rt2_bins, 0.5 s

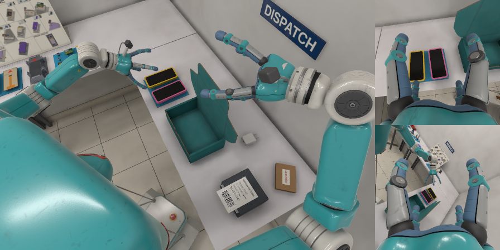R 423 -153 488, -3 98 -21, 100 2 -3, 126, tips 0 -73 123, 72 0 123, 0 72 123, -72 0 123. L 534 235 204, 65 -46 -60, -10 -84 53, 126, tips 0 73 123, 73 0 123, 0 -73 123, -73 0 123. Base. Camera 139 -277 792, 39 33 -86, 56 -82 -6

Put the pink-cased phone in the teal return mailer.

0 128 128 128 128 128 128 0 128 128 128 128 128 128 128 128 128 128 128 128 165 105 69 125 140 155 0 128 128 128 128 128 128 128 128 128 128 128 128 128 128 128
